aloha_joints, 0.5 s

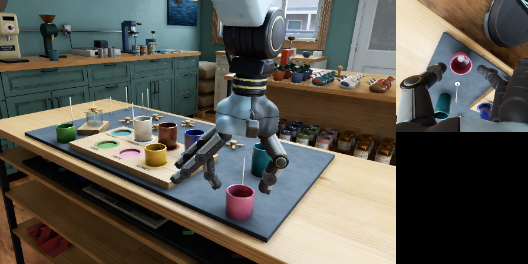R joints 80 46 47 115 129 -42 59, 481 -405 84, -1 1 -100, -49 87 1, 72, tips 0 -49 176, 30 122 159, 0 47 178, -30 125 157. Torso joints 574. Camera -6 -642 365, 77 54 -32, 58 -81 3
[1.400, 0.810, 0.813, 2.013, 2.250, -0.739, 1.037, 0.47, 0.000, -0.049, 0.176, 0.030, 0.122, 0.159, 0.000, 0.047, 0.178, -0.030, 0.125, 0.157, 0.574]

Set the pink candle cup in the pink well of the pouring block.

[1.377, 0.838, 0.777, 2.011, 2.215, -0.709, 1.061, 0.24, 0.000, -0.034, 0.175, 0.030, 0.121, 0.160, 0.000, 0.027, 0.175, -0.030, 0.119, 0.161, 0.574]
